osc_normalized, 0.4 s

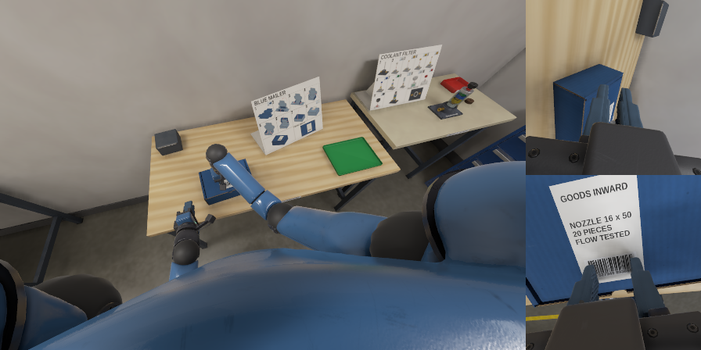R 497 84 93, 0 0 -100, 17 -99 0, 40. L 389 238 143, 87 15 -47, 46 8 88, 13. Base. Head -10 60. Camera 95 -12 826, 49 -9 -87, -18 -98 0

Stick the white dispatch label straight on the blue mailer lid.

[-0.006, 0.003, -0.052, 0.000, 0.000, 0.000, 0.15, -0.001, 0.002, 0.004, 0.000, 0.000, 0.000, 0.72, 0.000, 0.000, 0.000, 0.000, 0.000]
